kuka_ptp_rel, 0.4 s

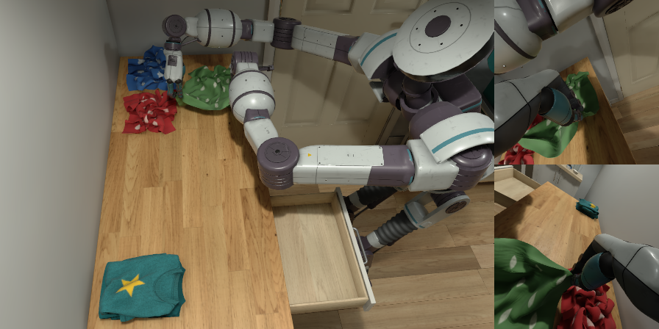R joints 83 58 -42 71 101 -86 -66, 769 -491 932, -1 0 -100, 31 95 0, 0, tips 21 46 154, 31 63 155, 5 63 154. L joints 109 -11 -90 83 75 -54 9, 524 -478 933, 0 0 -100, -7 100 0, 0, tips 21 -46 154, 31 -63 155, 7 -63 155. Torso joints 426. Base. Camera 801 720 2019, -17 -59 -79, -98 20 5

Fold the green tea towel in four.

R: PTP_REL {A1 0.02, A2 -0.02, A3 0.01, A4 0.31, A5 -0.05, A6 0.04, A7 0.33}
L: PTP_REL {A1 0.10, A2 0.41, A3 0.09, A4 0.67, A5 -0.07, A6 -0.14, A7 0.28}
